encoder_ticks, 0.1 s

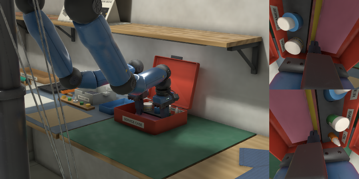R joints -24 31 60 -2 -85 -74, 599 7 812, 12 2 -99, 98 14 12, 2. L joints -6 19 80 -2 -92 -76, 575 168 812, 12 2 -99, -98 -14 -12, 2. Torso joints 688. Base. Camera -530 -1349 1425, 56 79 -26, 82 -58 0
1776,2405,2735,2028,1082,1204,2,1977,2260,2963,2029,999,1188,2,688,0,0,2048

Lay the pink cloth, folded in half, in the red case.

1776,2403,2738,2027,1081,1204,16,1978,2263,2960,2031,995,1188,16,688,0,0,2048
